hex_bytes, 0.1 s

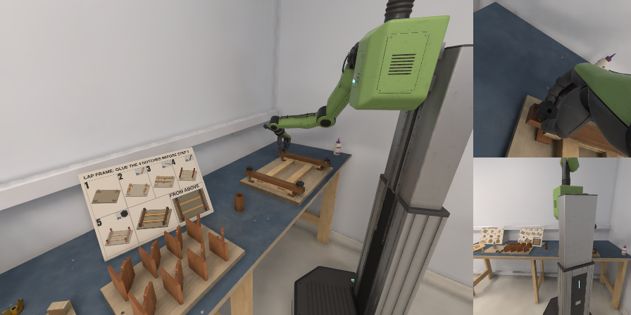R 292 480 1323, 0 100 0, 78 0 63, 27, tips 14 25 124, 24 68 125, 6 65 125, -10 43 55. Base. Camera 567, -1 37 93, 100 3 0

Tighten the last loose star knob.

800800800800800800E03800800800800800800800800800800800800800800800
